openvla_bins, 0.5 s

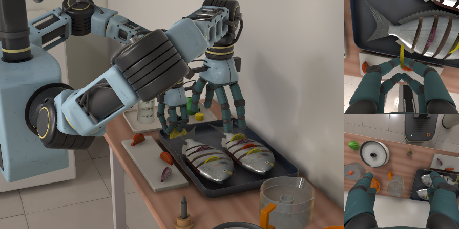R 99 0 1254, 0 92 40, -51 -35 79, 112, tips 19 -66 131, 19 66 131, -19 66 131, -19 -66 131. L 1 39 1667, -1 92 40, 53 34 -77, 3, tips 19 10 131, 19 -9 131, -19 -6 130, -19 6 130. Base. Camera 808, 0 -91 -40

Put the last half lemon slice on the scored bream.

128 128 128 128 128 128 255 128 128 128 128 128 128 128 128 128 128 128 128 161 138 129 128 155 141 0 128 128 128 128 128 128 128 128 128 128 128 128 128 128 128
